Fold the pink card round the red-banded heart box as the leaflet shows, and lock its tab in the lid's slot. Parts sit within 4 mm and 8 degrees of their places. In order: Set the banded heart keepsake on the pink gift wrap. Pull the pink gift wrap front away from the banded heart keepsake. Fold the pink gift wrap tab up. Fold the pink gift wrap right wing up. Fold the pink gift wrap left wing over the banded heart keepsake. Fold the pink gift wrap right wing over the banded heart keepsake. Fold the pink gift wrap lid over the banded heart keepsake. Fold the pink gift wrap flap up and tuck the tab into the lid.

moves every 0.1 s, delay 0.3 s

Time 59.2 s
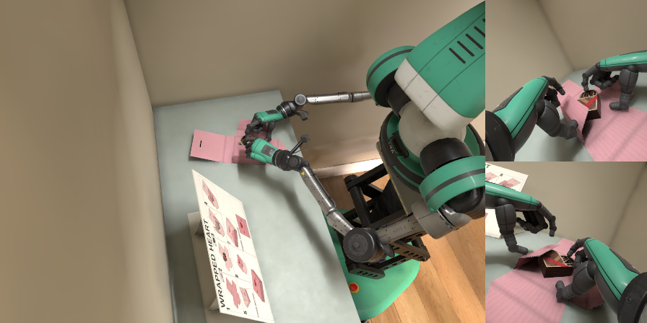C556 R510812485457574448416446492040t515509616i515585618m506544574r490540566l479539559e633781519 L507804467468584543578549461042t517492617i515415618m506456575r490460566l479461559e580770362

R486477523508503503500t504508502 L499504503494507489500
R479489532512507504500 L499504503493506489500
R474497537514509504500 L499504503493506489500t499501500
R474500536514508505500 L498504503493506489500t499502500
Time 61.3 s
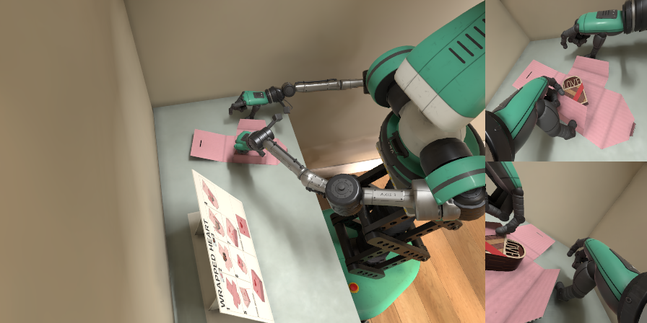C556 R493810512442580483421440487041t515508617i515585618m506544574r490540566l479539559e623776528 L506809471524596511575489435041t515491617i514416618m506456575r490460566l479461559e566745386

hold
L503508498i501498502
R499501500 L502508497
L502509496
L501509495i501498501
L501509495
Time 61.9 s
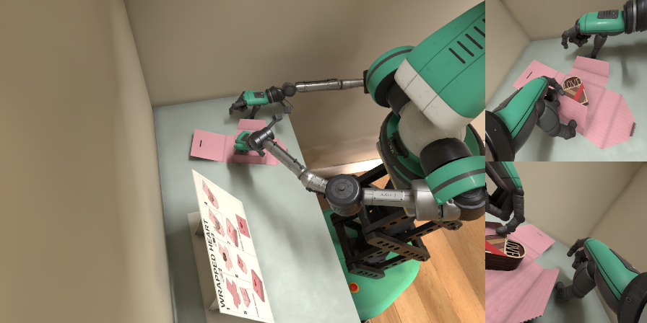C556 R493810512442580483421440487041t515508617i515585618m506544574r490540566l479539559e623776528 L506809471524596512575489435041t515491617i515415618m506456575r490460566l479461559e566745385

L501509495
R499500500 Li499499501
hold
Li498500501
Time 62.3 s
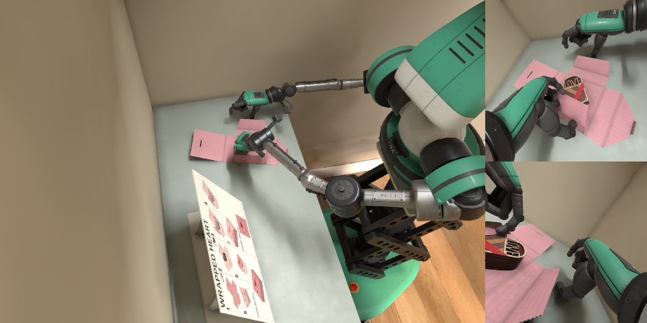C556 R493810512442580483421440487041t515508617i515585618m506544574r490540566l479539559e623776528 L506809470524596512575489434041t515491617i517414618m506456575r490460566l479461559e566746384

Li497500501
hold
L501508495i497501501
L501508494i497501501
L500509493
L499509492i497503501
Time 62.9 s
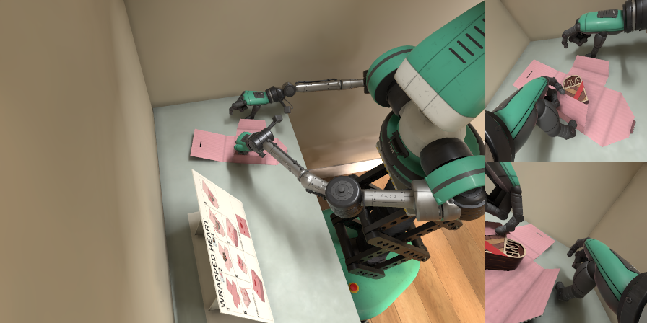C556 R493810512442580483421440487041t515508617i515585618m506544574r490540566l479539559e623776528 L507809470524596512574490434042t515491617i516413618m506456575r490460566l479461559e566746384

L499509492
L499509492
Li497504500
hold
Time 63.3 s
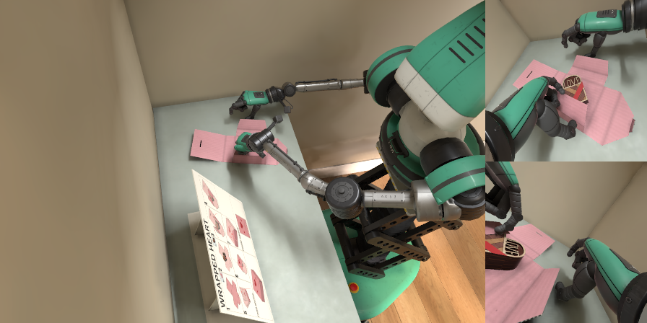C556 R493810512442580483421440487041t515508617i515585618m506544574r490540566l479539559e623776528 L507809469524596512574490434042t515491617i515413618m506456575r490460566l479461559e566746383

Li498504500
hold
hold
hold
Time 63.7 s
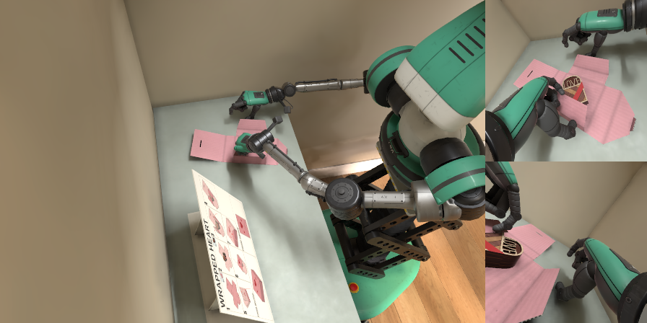C556 R493810512442580483421440487041t515508617i515585618m506544574r490540566l479539559e623776528 L506809468524596511574489434041t515491617i514415617m506456575r490460566l479461559e566746383

hold
Li500501502
hold
Li500500502
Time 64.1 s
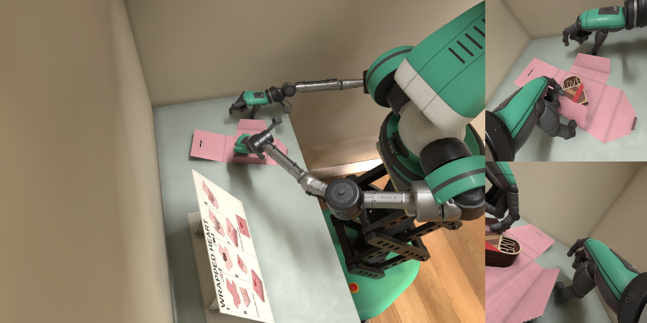C556 R493810512442580483421440487041t515508617i515585618m506544574r490540566l479539559e623776528 L506809468524596511575489434040t515491617i514416618m506456575r490460566l479461559e566746383

hold
Li500499501
hold
Li501499501
Li501498501
hold
hold
hold
Li500498501
hold
Li499497502
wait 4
Li500496501
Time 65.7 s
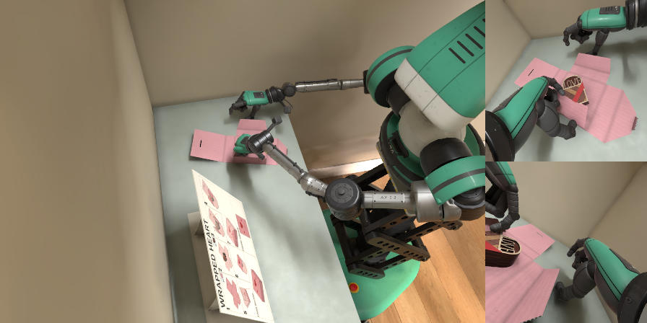C556 R493810512442580483421440487041t515508617i515585618m506544574r490540566l479539559e623776528 L506809468524596511575489434040t515491617i515415618m506456575r490460566l479461559e566746382

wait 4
Li499496500
hold
hold
R499489502497498499500 Li499495501
R499479503494496498500
R499476496490494496500
R499482487487492495500
R498490477485491495500
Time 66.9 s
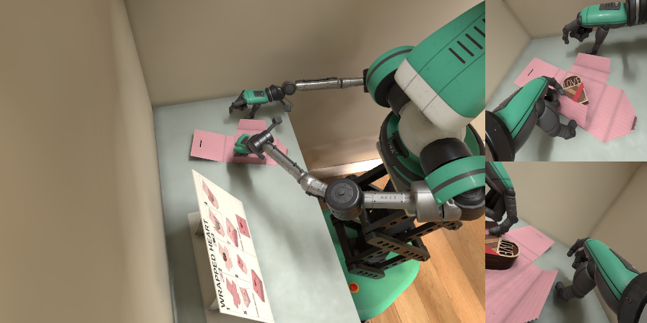C556 R493806512443580479421440487041t515508617i515585618m506544574r490540566l479539559e622774530 L506809468524596511575489434041t515491617i515415617m506456575r490460566l479461559e566746382

R498498473485491495500 Li500495502
R498507474487493495500 L500506497499504499500
R499513478490494496500 L499506495500509500500
R499519487494496498500 L498506495500511500500
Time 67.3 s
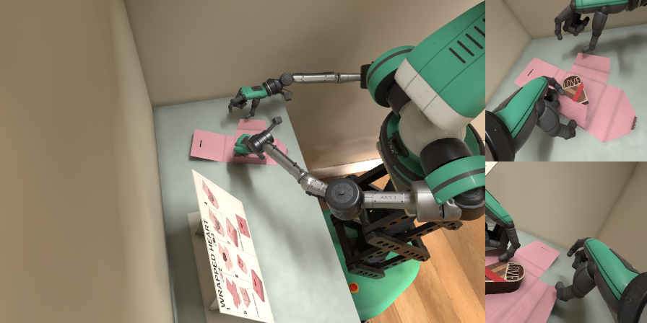C556 R493801504453577457418444489041t515508617i515585618m506544574r490540566l479539559e619774530 L506809468524596511575489434041t515491617i515415617m506456575r490460566l479461559e566746382

R499520494 L498506495501511501500i499496501
R499518499 L499507496503507503500
R500516500 L500508496505502505500
R500513500 L501509496506500505500
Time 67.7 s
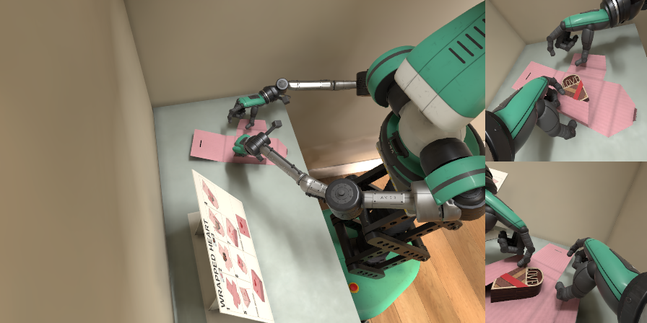C556 R493807497458574447417445490041t515508617i515585618m506544574r490540566l479539559e616779525 L506809466524597510565491424041t515491617i515414618m506456575r490460566l479461559e566747383

R500512499 L501509497506499505500
R499508500 L500508498504499503500i498497501
Re500499502
L499505499i498499500
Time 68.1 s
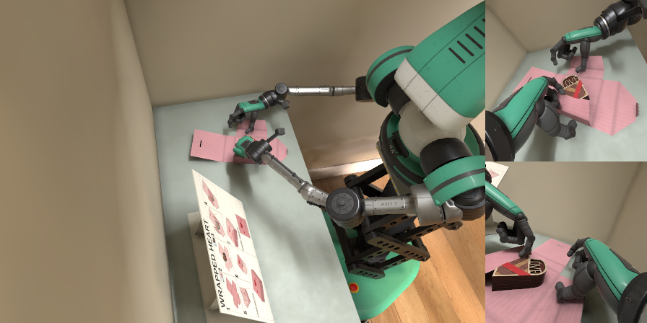C556 R493812497458574447417445490040t515509617i515585618m506544574r490540566l479539559e615781522 L506811466516597518563504423042t515491617i515413618m506456575r490460566l479461559e567751376

Rt499497501 Li499499500
hold
Rt498496501 L498505498499499500500
Rt497496501 L499505499500495501500i499500500e499498494
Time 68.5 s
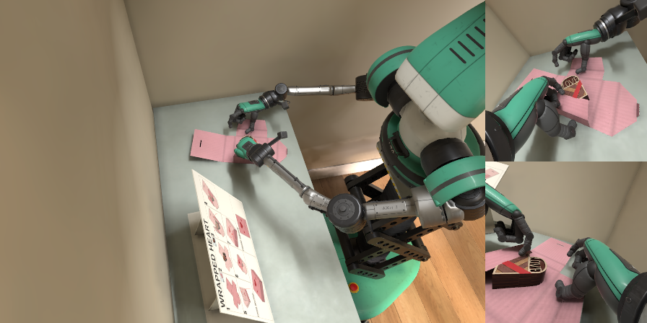C556 R494812497458574447417446490039t517511616i515585618m506544574r490540566l479539559e615780523 L506811466515597520563506423042t515491617i514413618m506456575r490460566l479461559e567752375

Rt497495501 L500504500502491502500
Rt496495501 L500502500503490502500i499500500
Rt496495501 L500500500503491503500i500501500
Rt495495501 L501498500503491503500
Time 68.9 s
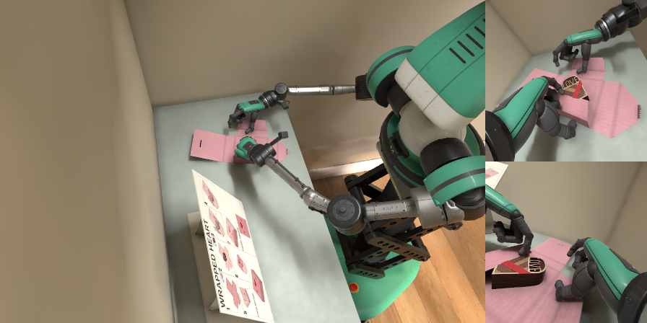C556 R493812497458574447417446490039t517510617i515585618m506544574r490540566l479539559e615780523 L506811466512597523567509427042t515491617i514413618m506456575r490460566l479461559e567752372

Rt495495501 L502498501503491503500
L502498502502492503500
Rt495494500 L501499502501494502500i501501500
Rt494494500 L500500502501496501500t501500500
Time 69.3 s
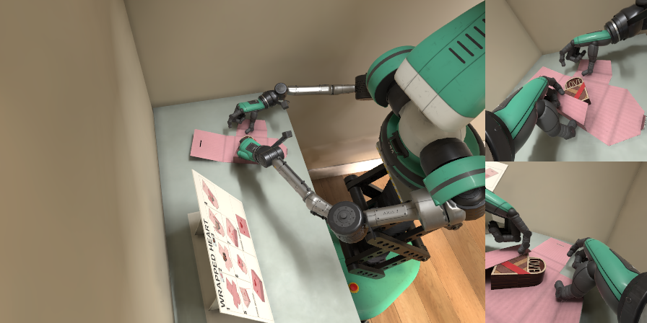C556 R493812497459574447416446490040t517509617i515585618m506544574r490540566l479539559e615780523 L506810467504596528576515436041t515491617i514414618m506456575r490460566l479461559e568753367

hold
hold
Rt494494500
Lt502501500
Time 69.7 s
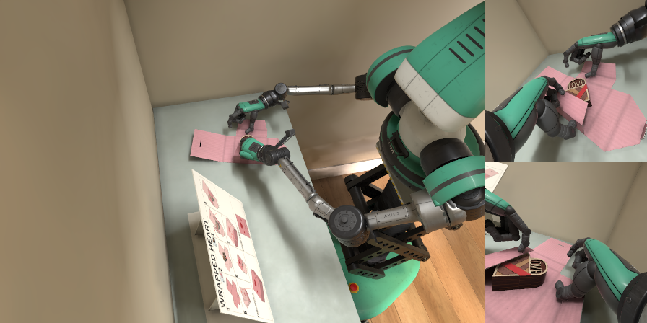C556 R493812497459574447416446490040t516509617i515585618m506544574r490540566l479539559e615780523 L507810467500595530579518441041t514491617i515414618m506456575r490460566l479461559e569754366

L499501501500499500500
L499501501500497500500
Rt494493500
Lt501500500
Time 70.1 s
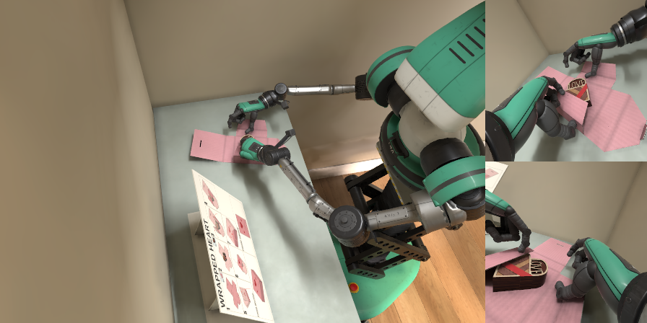C556 R493812497459574447416446490040t515509617i515585618m506544574r490540566l479539559e615780523 L507810467500595530579518442042t515492617i515415618m506456575r490460566l479461559e569754367

L497501499499502499500
L495501498499503498500
L493502497498503497500t500499500
Rt494494499 L493503497497503496500
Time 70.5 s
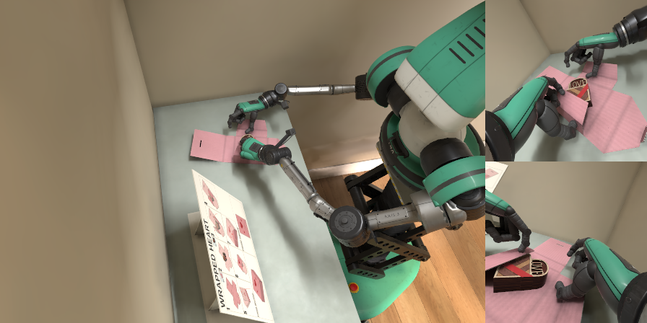C556 R493812497458574447416446490040t515509617i515585618m506544574r490540566l479539559e615780523 L507810467500596530580518443042t515492617i515415618m506456575r490460566l479461559e569754367

L495503498496502495500i499500500
R500504500 L498502500496500494500e496491510
R500493501 L499501501494498492500
R499481502 L499500501492496489500
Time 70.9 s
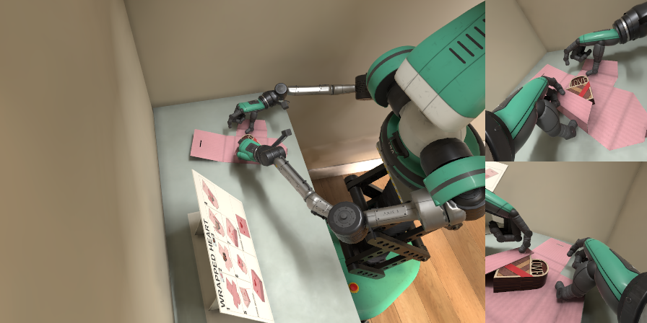C556 R493812497458574447416446490040t515509616i515585618m506544574r490540566l479539559e615780523 L505811466506596526578512439041t516491617i515415618m506456575r490460566l479461559e567752369

R498471505502501501500t499497499 L500499502492493488500
R499470509504503502500t504503500 L502500503493491490500
R500480520510506504500t505504501 L503501503495487493500
R500492530516510505500t504504501 L503503503498484497500
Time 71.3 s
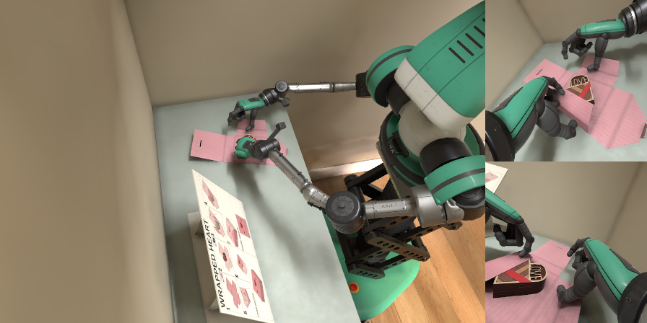C556 R493805498458575449417446490046t510503616i515585618m506544574r490540566l479539559e616777527 L505809467517597518582496443041t516491617i515415617m506456575r490460566l479461559e566747376

R500501533519511506500 L503505502500487501500
R501506528517510507500 L503506501501492503500i500501501
R501513516512507505500 L502505499500496502500
R500519504507504503500
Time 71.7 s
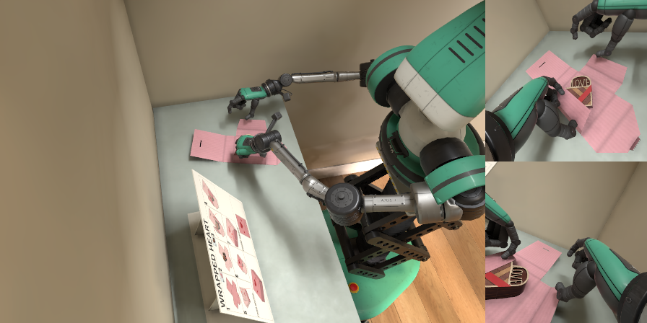C556 R493801509448580469419443489041t515508617i515585618m506544574r490540566l479539559e620770534 L506809468517597519591492459041t516491617i515414617m506456575r490460566l479461559e565746378

R499520499504502501500
R499517498 Li500502501
R500511499
hold
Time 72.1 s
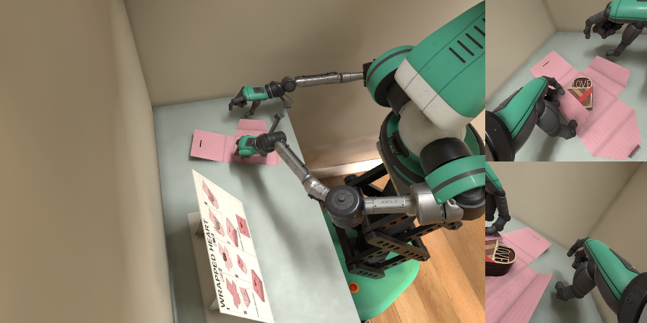C556 R493807513442580483421440487041t515508617i515585618m506544574r490540566l479539559e622772532 L506809468514597520592495462041t516491617i515414618m506456575r490460566l479461559e565746377

hold
hold
R500502492
R499504485500499500500
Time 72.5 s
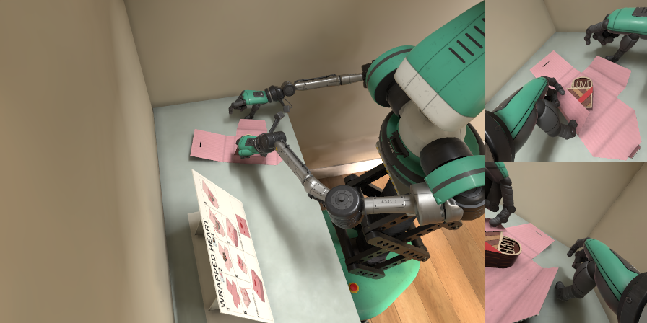C556 R493810513442580483421440487041t515508617i515585618m506544574r490540566l479539559e622772532 L506809468514597520592495462041t516491617i515414618m506456575r490460566l479461559e565746377

R499504481
R499503481 Li499502500
R500503483499500500500
R499501487499499499500
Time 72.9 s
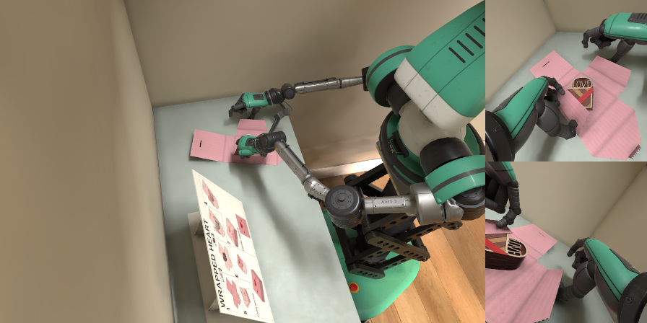C556 R493811508442580483421440486041t515508617i515585618m506544574r490540566l479539559e622775528 L506809468514597520592495462041t516491617i515414618m506456575r490460566l479461559e565746377

R499497492498499499500
R499493495497498499500
R499489495495497498500 L501504499
R498488494494497497500t502500500
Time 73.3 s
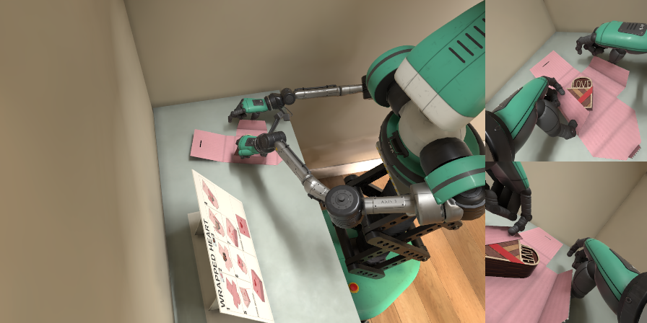C556 R492811503443580482421441486041t514508617i515585618m506544574r490540566l479539559e622779524 L506809468514597520592495462041t516491617i515415618m506456575r490460566l479461559e565746377

R497487492493497497500
R497487490492496497500t503500500 L501504500500499498500
R497489489491495496500 L502504500500496498500
R497492489490495495500t503500500 L502504501500493499500i500501501
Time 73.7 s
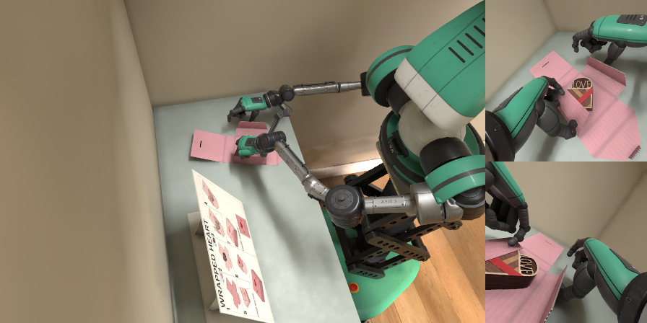C556 R492807501447580473419442488041t513508617i515585618m506544574r490540566l479539559e620777527 L506809468514597520592494462041t516491617i514415618m506456575r490460566l479461559e565746377

R498494491490495495500 L502504501499493500500
R498495491489495496500t502501500 L502504501499495500500e499499502
R498496491489495496500 Le499499501
R497495491489496496500 L502505500500499499500
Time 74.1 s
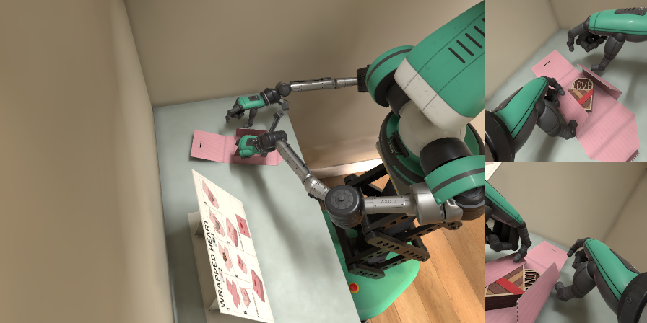C556 R491803496454579459417446489041t516508617i515585618m506544574r490540566l479539559e616775529 L506809469513597522595495468040t515491617i515416618m506456575r490460566l479461559e566747377

R497496491490496496500
R498501491492497497500
R499505493495498498500 Li500500501
R500506495t500500501
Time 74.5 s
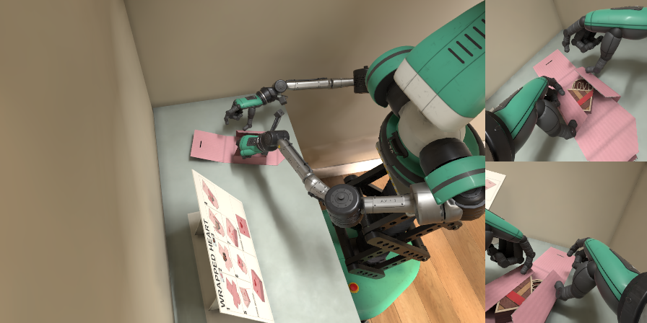C556 R491801491461574445414449492040t517509617i515585618m506544574r490540566l479539559e613777528 L506809469511597522595495470041t515491617i515415618m506456575r490460566l479461559e565746377

R500505498t499499500
hold
hold
Rt499498500
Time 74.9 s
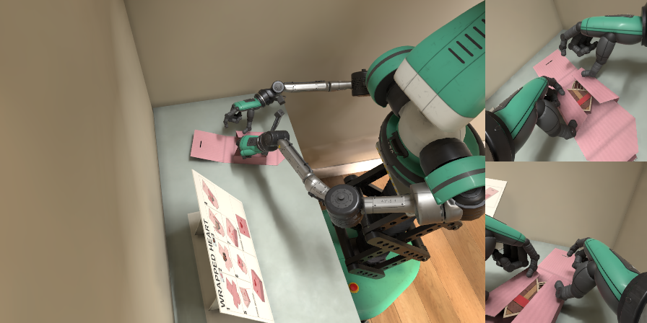C556 R491803489464572441414450493040t517510617i515585618m506544574r490540566l479539559e612778526 L506809469511597522595496470041t515491617i515415618m506456575r490460566l479461559e565746377

Rt498498500
hold
hold
Li501500501
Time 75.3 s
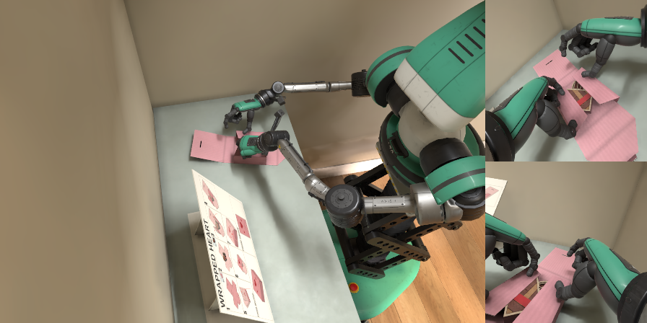C556 R491803489464572441414450493040t516509617i515585618m506544574r490540566l479539559e612778526 L506809469511597522595496471041t515491617i515415618m506456575r490460566l479461559e565746377

hold
L501504500
L501502501501503503500e503506496
Rt500498501 L500498501503507510500e504512487
R499500499 L501495501503512514500
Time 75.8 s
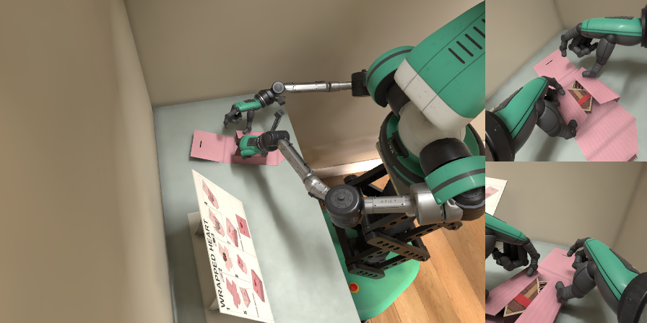C556 R491803489464572441414450493040t515509617i515585618m506544574r490540566l479539559e612778526 L506809469511597522595496471041t516491617i516415618m506456575r490460566l479461559e565746377

R500500498 L502495501500517515500t499500500i499500499
R500499497 L503496502496521513500e502503491
R500500497 L503498502493524510500e500498497
L505499504490526509500e499498502
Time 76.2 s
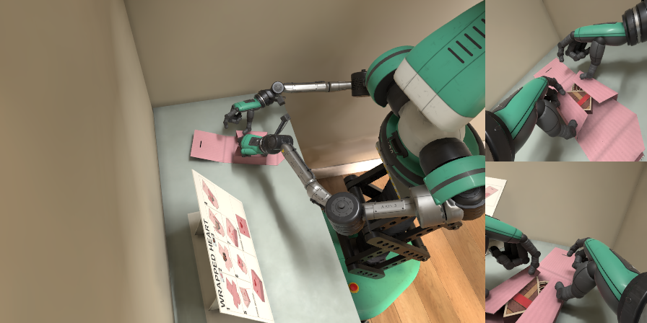C556 R490803489464572441414450493041t515508618i515585618m506544574r490540566l479539559e611778526 L506807470499597523589512456041t516491617i516415619m506456575r490460566l479461559e566749372

R500500499t500499499 L507500506489526511500t499501500e499497504
Rt500500499 L508500507490523513500e501502503
L507500506491519515500e502504500
L507500505492516516500e502506498
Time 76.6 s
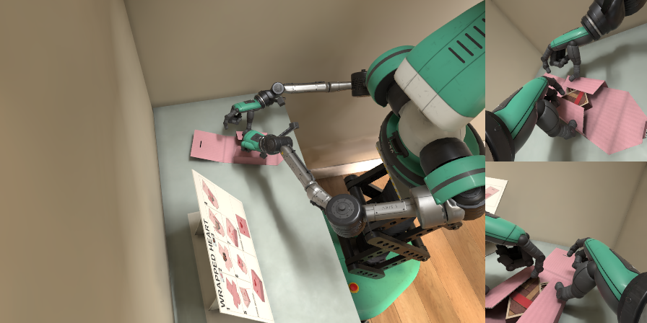C556 R490803488464572441413450493041t515508618i515585618m506544574r490540566l479539559e611778526 L508807471491599513566516426041t515491617i515415618m506456575r490460566l479461559e566749372

L507501504493515517500e503508497
L507501504493515517500e504507497
L507501504493515517500e503507497
L507501504492515517500t501500500e504508497
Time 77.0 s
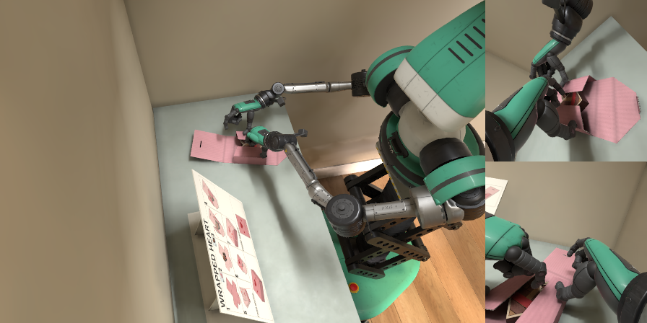C556 R491803488464572441414450493041t515508617i515585618m506544574r490540566l479539559e612778526 L510807473471595505541518411041t514492617i515415618m506456575r490460566l479461559e567750372

L506502504492515516500e505510497
L505503503491514514500e504508501
L504506502489512511500e503506504
L505507502487510509500e503505508
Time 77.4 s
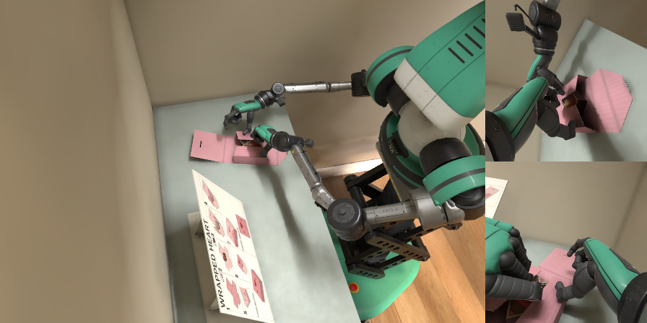C556 R490803488464572441414450493041t515508617i515585618m506544574r490540566l479539559e612778526 L512807474450586504517514403041t515492617i515415618m506456575r490460566l479461559e568754371

L504508502487509509500e503505509
L503506501491506506500e502504507
L501504500496503503500
Lt501501501i501500500
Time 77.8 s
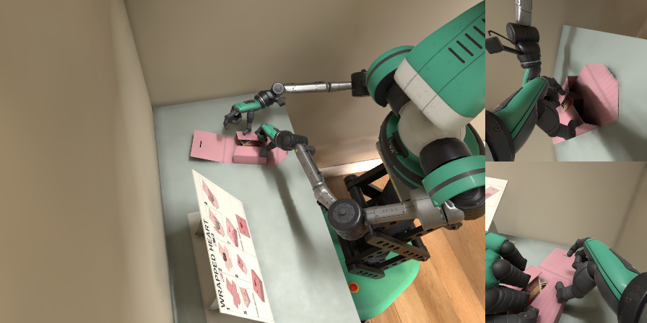C556 R491803488464572441414450493041t515508617i515585618m506544574r490540566l479539559e612778525 L513809475437578499500499400041t515491617i515415618m506456575r490460566l479461559e569756373

hold
hold
R495491502504501497500 Lt502500500
R488478503509502492500 Li502500501
R477477502514500488500 L500501500497499499500
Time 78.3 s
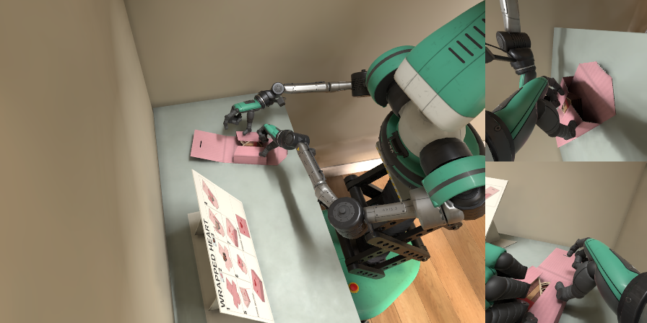C556 R491803488464572441414450493041t515508617i515585618m506544574r490540566l479539559e612778525 L513809475435576498498495400042t514492617i514415618m506456575r490460566l479461559e570756374

R468489501517497485500 L500500500494499499500
R461500501519496484500 L500500501491500499500
R459502501520496484500 L500499501490500499500i502500500e498494513
R459503500521496484500 L500499501491500499500
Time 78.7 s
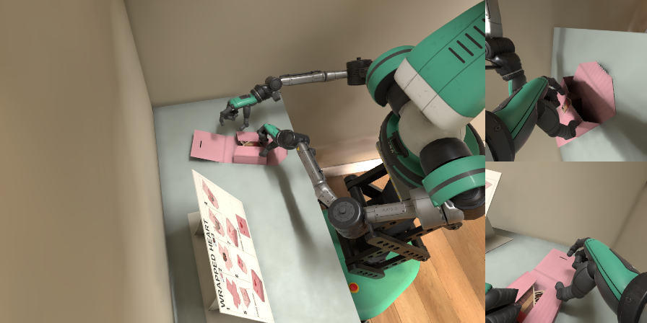C556 R485797489473583452408463487041t515508617i515585618m506544574r490540566l479539559e598766535 L513809475435576496498493400042t516492617i515415618m506456575r490460566l479461559e569755375

R460503499520495484500 L501500500493500499500t499500500e502502510
R461507496520495486500 L501500500496500500500
R464514494519495489500
R472521494516495493500
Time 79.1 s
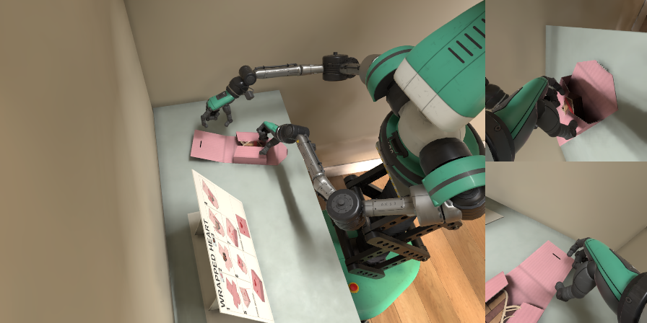C556 R469799492497597477404491475041t515508617i515585618m506544574r490540566l479539559e572760525 L513808475435575487498481402041t516492617i515415618m506456575r490460566l479461559e569754380

R481525494511495497500 Li501499501
R490525495507497500500 L501501500502499499500
R497523497 L501502499505499499500i501498501
R500516498 L500503499508500500500i501498500
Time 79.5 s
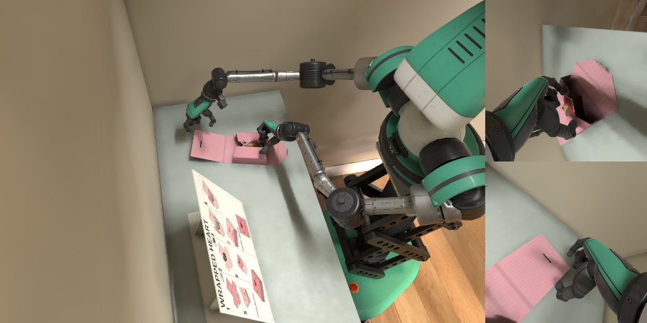C556 R456805493512599500405512470041t515508617i515585618m506544574r490540566l479539559e555753508 L513808475435575485498479402041t515492617i516415618m506456575r490460566l479461559e569754380

L500504498509500500500
L500505498510500500500t500499500i500498500
L500505498510500499500
L500505499507500499500t501500500i500499500
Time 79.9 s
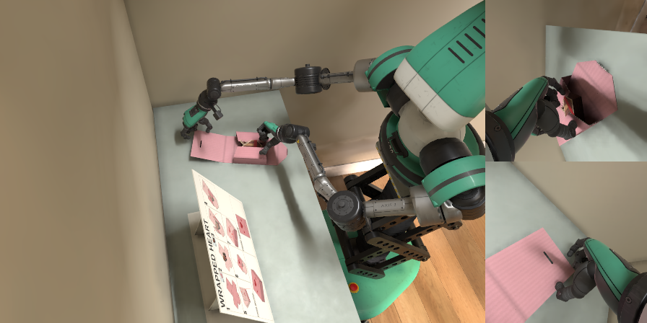C556 R454813492512599504406513469041t515508617i515585618m506544574r490540566l479539559e554753504 L513808475435575491498486401042t515492617i516415618m506456575r490460566l479461559e570757377

hold
Lt503501500
L499503499501499499500t504501500
Li500501500
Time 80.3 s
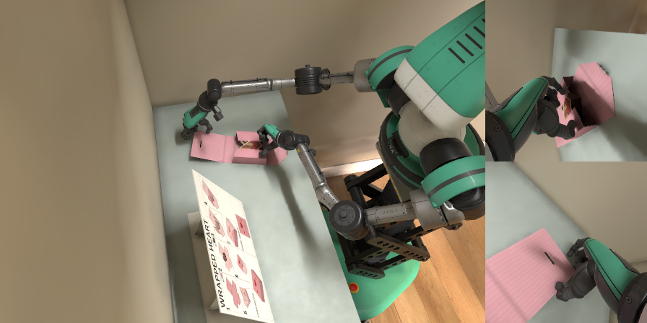C556 R455813492512599504406512469041t515508617i515585618m506544574r490540566l479539559e554753504 L514809475435576500497497400041t512490617i515414618m506456575r490460566l479461559e572760373

Lt505502501
Lt506502501
hold
Lt507502501
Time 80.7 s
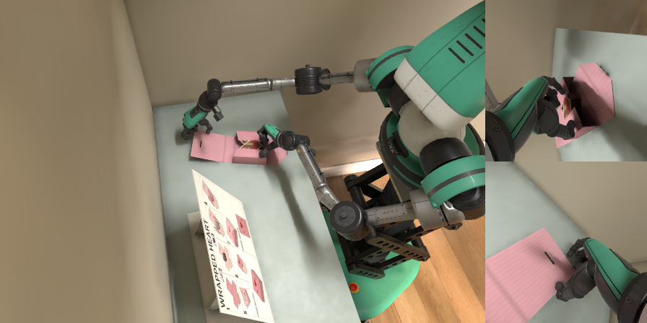C556 R454813492512599504406512468041t515508617i515585618m506544574r490540566l479539559e554754504 L514809475436576500498498400041t512491616i515414618m506456575r490460566l479461559e572760373

hold
Lt507502500
hold
Lt508502500
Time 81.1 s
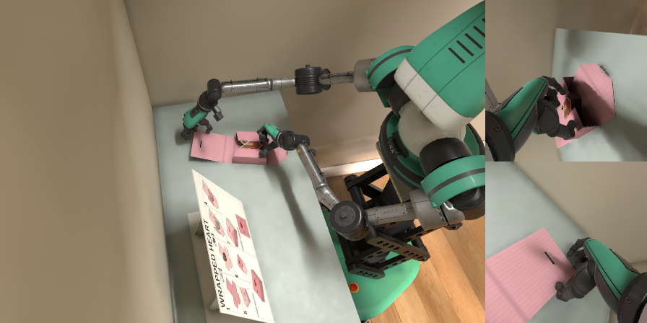C556 R454813492512599504406512468041t515508617i515585618m506544574r490540566l479539559e554754504 L514809475435576500498498400041t513491617i515415618m506456575r490460566l479461559e572760373

R500500500
hold
Lt508502501
Li499500500
Lt509502501
hold
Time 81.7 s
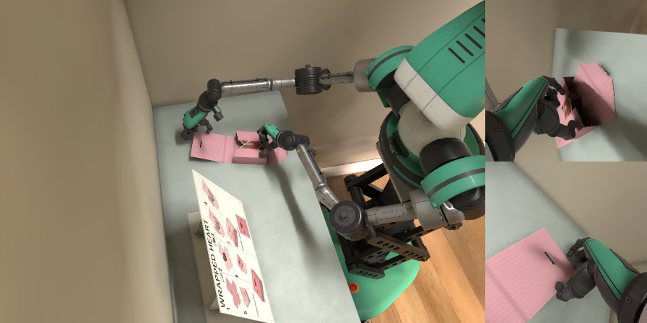C556 R455813492512599504406512468041t515508617i515585618m506544574r490540566l479539559e554754504 L514809475435576500497498400041t514491617i515415618m506456575r490460566l479461559e572760373

Lt509502500
Li501500500
hold
hold
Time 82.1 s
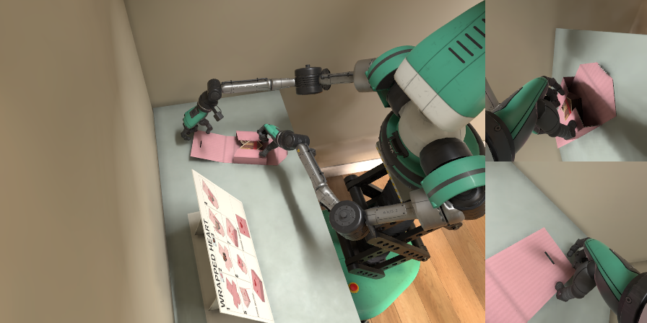C556 R455813492512599504406512468041t515508617i515585618m506544574r490540566l479539559e554754504 L514809475435576500497497400041t514491617i514415618m506456575r490460566l479461559e572760373

Lt509502500
hold
R504504502500499500500 L500504499500499499500
R508507504 L500504499498499499500
